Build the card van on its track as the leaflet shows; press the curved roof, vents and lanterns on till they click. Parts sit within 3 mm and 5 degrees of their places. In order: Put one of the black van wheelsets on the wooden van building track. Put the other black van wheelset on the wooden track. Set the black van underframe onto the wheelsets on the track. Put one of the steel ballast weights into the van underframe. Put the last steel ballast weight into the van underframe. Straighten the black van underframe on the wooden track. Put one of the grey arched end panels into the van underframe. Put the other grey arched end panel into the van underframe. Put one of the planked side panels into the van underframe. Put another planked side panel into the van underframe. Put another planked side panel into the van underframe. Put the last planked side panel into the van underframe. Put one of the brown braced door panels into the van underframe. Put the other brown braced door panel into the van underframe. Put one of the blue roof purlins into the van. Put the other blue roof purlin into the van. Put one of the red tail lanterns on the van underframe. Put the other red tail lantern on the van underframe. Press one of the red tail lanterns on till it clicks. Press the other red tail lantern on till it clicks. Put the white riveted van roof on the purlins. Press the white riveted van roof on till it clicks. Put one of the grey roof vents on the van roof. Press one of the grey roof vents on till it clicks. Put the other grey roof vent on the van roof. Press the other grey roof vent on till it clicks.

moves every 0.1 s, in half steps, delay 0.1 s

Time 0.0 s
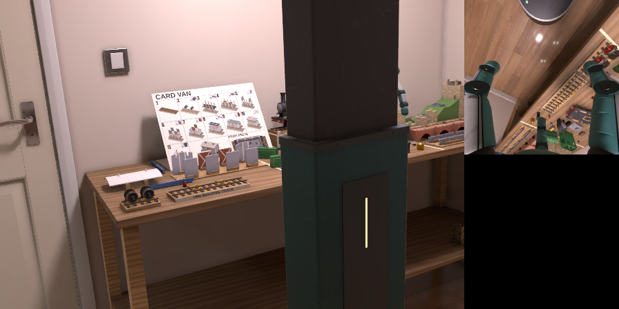C513 R610554606500600500450500586148t500416653i573542653m427542653e562501568

hold
R477504511500490502500t500506500i495497500m505497500
R443508527502472502500t500512500i490494500m510494500
R406514537502456504500t500511500i490494500m510494500
R382516540500446504500t500509500i491495500m509495500
R372514538500442504500t500506500i491495500m509495500
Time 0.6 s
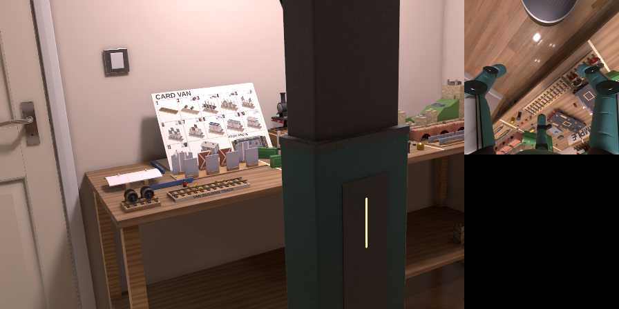C513 R592557613497600500427498569126t500428653i562536653m438536653e552506567

R368512529500440504500t500505500i491495500m509495500
R369510519500440504500t500505500i491495500m509495500
R367508509500440504500t500507500i491495500m509495500
R368504501500440502500t500508500i491495500m509495500
R366500495500440502500t500508500i490494500m510494500
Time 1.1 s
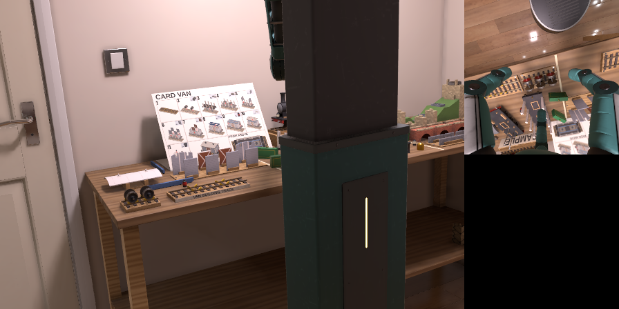C513 R558559618496600497402497521099t500439653i548528653m452528653e534514559

R364498487500442500500t500508500i490494500m510494500
R365496481500442500500t500508500i490494500m510494500
R367494471502442500500t500508500i490494500m510494500
R370494463502442502500t500508500i495497500m505497500
R370492453502442502500t500511500i496498500m504497500
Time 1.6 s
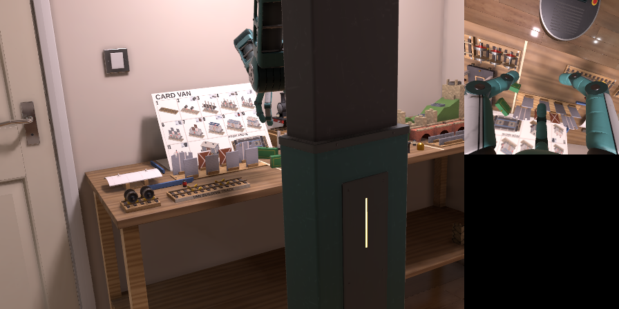C513 R522558612499600497405498468069t500451653i534520653m465520653e522519547

R373488446502440502500t500512500
R379488436502442500500t500510497i485491495m515491495
R383488428502442500500t500502500i499499500m501499500
R398488427502446502500t500506499i495497499m505497499
R417486432502454504500t500500501i506504502m493504502
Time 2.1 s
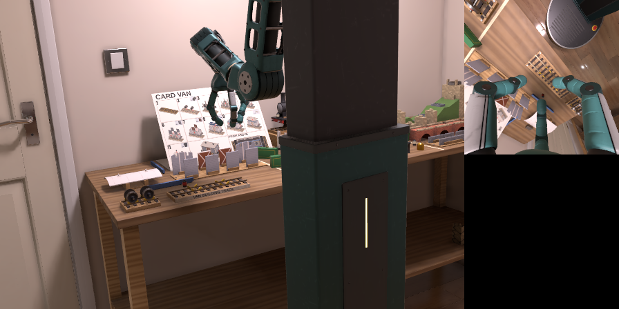C513 R491554595501600499435500424052t500463652i528516652m472516652e518522534

R446490451502470504500
R477496477500486502500
Rm498501500
hold
hold
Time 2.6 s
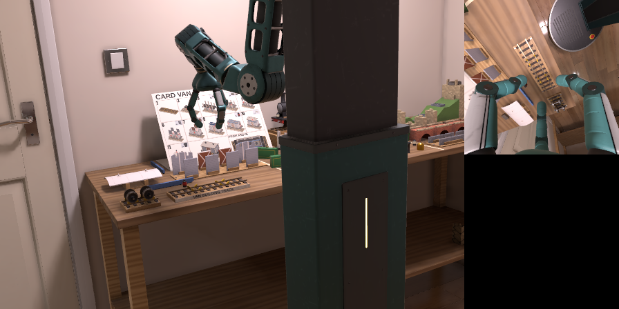C513 R484553588500600500447500416058t500463652i532518653m468519653e518522531

hold
R469508488500490500500
R433518477500480500500
R406526467500474500500
R394530463500470500500
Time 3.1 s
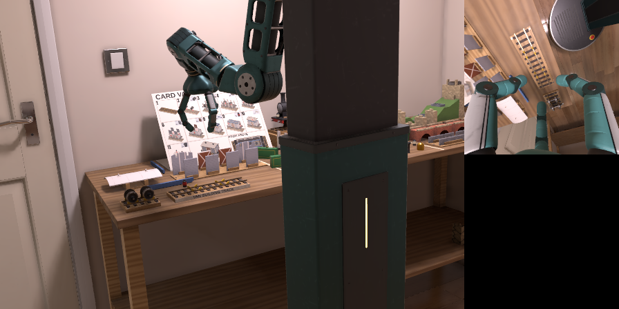C513 R473556584500600500457500410058t500463652i532518653m468519652e514522531

R388532460500470500500
R388532458500472502500
R390530458500476502500
R390530458500478502500
R388530460500478502500
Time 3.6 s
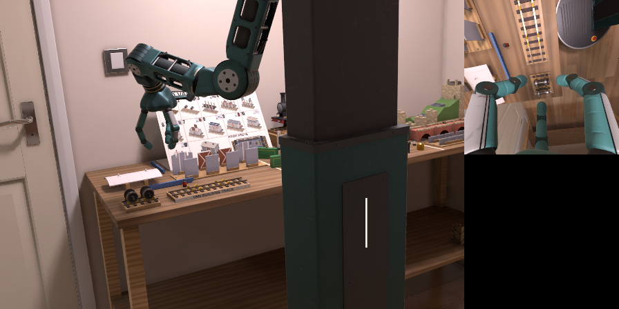C513 R443565574501600500480500402058t500463652i532518653m468519652e500518532

R390528460500480502500
R402526465500484502500
R421520472500488502500
R455512484
hold
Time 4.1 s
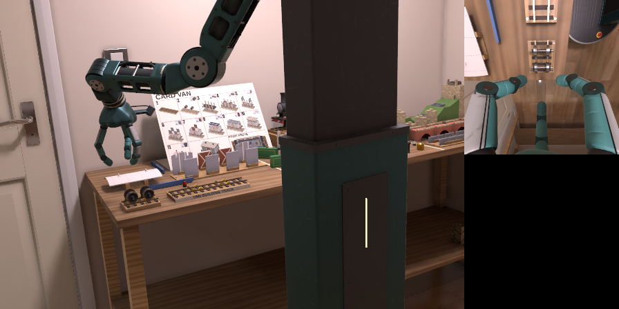C513 R421571565500600501493501400058t500463652i532518653m468519652e483510532

hold
hold
hold
hold
R500510500e500510500
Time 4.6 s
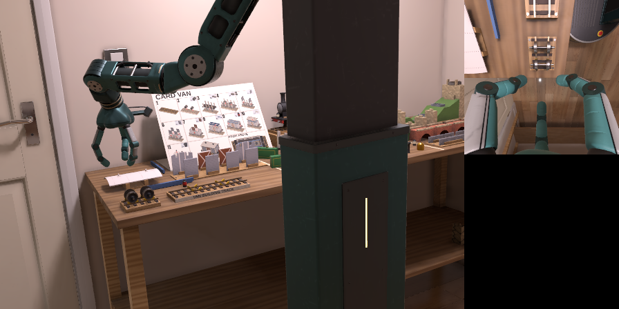C513 R421571565500600500493500400058t500463652i532518653m468519652e484510532

R500526500e498526500
R500542500e498538500
R500550500e498542500
R500550500e500542500
R500546500e500542500
